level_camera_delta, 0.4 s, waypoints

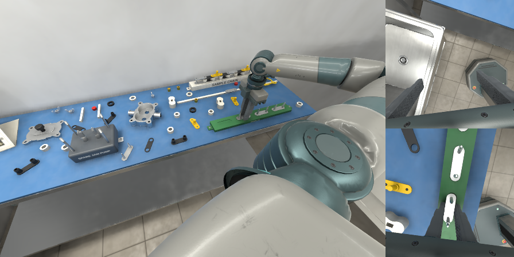R 247 525 531, 0 100 0, 32 0 -95, 22. L -618 246 -123, 0 100 0, 72 0 70, 128. Base. Head -44 49. Camera 553, 0 76 65, 100 0 0

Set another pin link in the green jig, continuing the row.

R502501499500500500478 L500500500 B500500500 E501500
